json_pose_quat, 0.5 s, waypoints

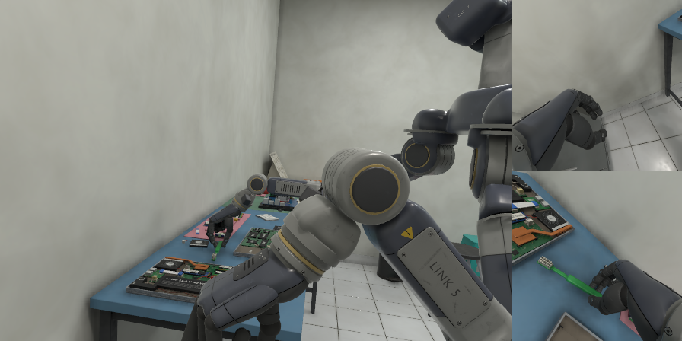R 661 -320 27, -1 1 -100, 99 13 -1, 9, tips 15 35 125, 24 59 126, 6 59 126, -10 42 56, -22 42 51. L 433 429 154, 0 0 -100, -98 -20 1, 26, tips 15 -26 124, 23 -67 125, 7 -67 125, -10 -40 66, -22 -39 59. Base. Camera 363 763 404, 17 -98 -11, -98 -18 7
{"right": {"position": [0.661, -0.320, 0.027], "rotation": [0.006, -0.660, -0.752, -0.001], "gripper": 0.009, "thumb": [0.015, 0.035, 0.125], "index": [0.024, 0.059, 0.126], "middle": [0.006, 0.059, 0.126], "ring": [-0.010, 0.042, 0.056], "little": [-0.022, 0.042, 0.051]}, "left": {"position": [0.433, 0.429, 0.154], "rotation": [0.003, 0.774, -0.633, 0.000], "gripper": 0.026, "thumb": [0.015, -0.026, 0.124], "index": [0.023, -0.067, 0.125], "middle": [0.007, -0.067, 0.125], "ring": [-0.010, -0.040, 0.066], "little": [-0.022, -0.039, 0.059]}, "base": [0.000, 0.000, 0.000]}

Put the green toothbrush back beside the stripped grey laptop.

{"right": {"position": [0.661, -0.320, 0.016], "rotation": [0.006, -0.661, -0.751, -0.002], "gripper": 0.000, "thumb": [0.016, 0.050, 0.120], "index": [0.022, 0.051, 0.123], "middle": [0.006, 0.052, 0.123], "ring": [-0.010, 0.043, 0.056], "little": [-0.021, 0.041, 0.051]}, "left": {"position": [0.433, 0.429, 0.155], "rotation": [0.003, 0.775, -0.632, 0.001], "little": [-0.021, -0.039, 0.060]}}
